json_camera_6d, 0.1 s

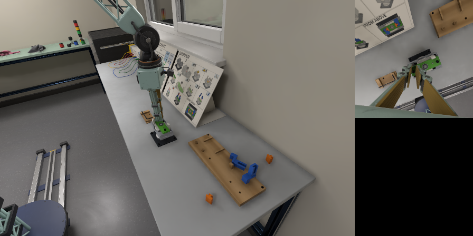R -86 -12 819, 7 80 59, -9 59 -80, 14. Base. Camera 557, -8 -81 -58
{"arm": {"position": [-0.086, -0.012, 0.819], "rotation": [0.993, -0.002, -0.118, -0.094, 0.595, -0.799], "gripper": 0.014}, "base": [0.000, 0.000, 0.000]}

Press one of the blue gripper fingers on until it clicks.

{"arm": {"position": [-0.087, -0.019, 0.813], "rotation": [0.992, -0.001, -0.125, -0.100, 0.588, -0.803], "gripper": 0.014}, "base": [0.000, 0.000, 0.000]}
